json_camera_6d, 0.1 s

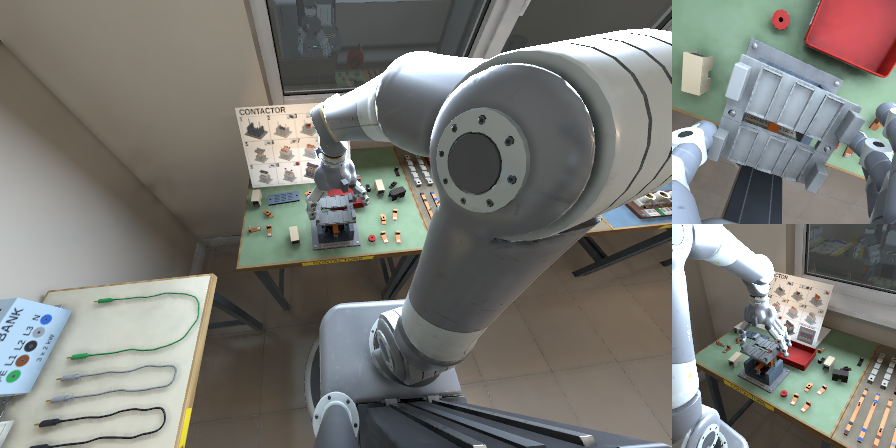R -4 -60 703, 0 56 83, 89 -38 26, 127, tips 0 -78 176, 30 95 176, 0 72 179, -30 96 176. Base. Head -3 56. Camera 702, 0 -56 -83
{"arm": {"position": [-0.004, -0.060, 0.703], "rotation": [-0.455, -0.734, 0.504, 0.891, -0.376, 0.256], "gripper": 0.127, "thumb": [0.000, -0.078, 0.176], "index": [0.030, 0.095, 0.176], "middle": [0.000, 0.072, 0.179], "ring": [-0.030, 0.096, 0.176]}, "base": [0.000, 0.000, 0.000], "head": [-0.060, 0.974]}

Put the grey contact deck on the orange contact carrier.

{"arm": {"position": [-0.003, -0.057, 0.706], "rotation": [-0.455, -0.735, 0.503, 0.890, -0.376, 0.256], "gripper": 0.112, "thumb": [0.000, -0.046, 0.178], "index": [0.030, 0.094, 0.176], "middle": [0.000, 0.024, 0.176], "ring": [-0.030, 0.095, 0.175]}, "base": [0.000, 0.000, 0.000], "head": [-0.060, 0.973]}
